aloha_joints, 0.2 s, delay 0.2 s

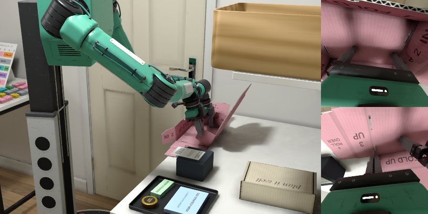R joints 55 5 -95 79 38 -78 100, 539 66 64, 30 -8 -95, 28 96 1, 3. L joints 17 20 -28 85 24 -81 5, 568 218 16, 17 -6 -98, 34 94 0, 108. Torso joints 830. Base. Camera 546 -1505 749, -11 93 -34, 99 12 1
[0.289, 0.347, -0.494, 1.484, 0.420, -1.413, 0.086, 0.98, 0.956, 0.090, -1.658, 1.376, 0.665, -1.369, 1.744, 0.03, 0.830, 0.000, 0.000, 0.000]

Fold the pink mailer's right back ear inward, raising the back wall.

[0.285, 0.335, -0.508, 1.433, 0.408, -1.367, 0.073, 1.00, 0.908, 0.046, -1.738, 1.324, 0.539, -1.347, 1.837, 0.01, 0.828, 0.000, 0.000, 0.000]
